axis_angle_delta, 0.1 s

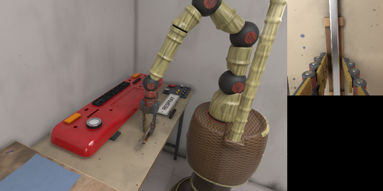R 390 181 831, -1 0 -100, 100 5 -1, 29. Base. Camera 69 958 1471, 37 -81 -46, -90 -43 3

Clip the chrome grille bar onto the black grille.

position: 0.0 0.0 0.0; rotation: 0.50 -0.87 -0.03 0.1; gripper: 0.0
base: 0.0 0.0 0.0
